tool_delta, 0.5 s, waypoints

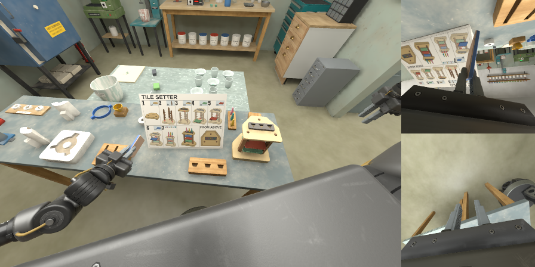R 723 437 400, -1 100 1, -30 0 -95, 30. L -298 505 283, 19 41 89, -89 -30 34, 9. Base. Camera 671, 0 81 58, 100 0 0

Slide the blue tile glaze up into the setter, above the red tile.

R500500500 L427315513505460556498 B500500500
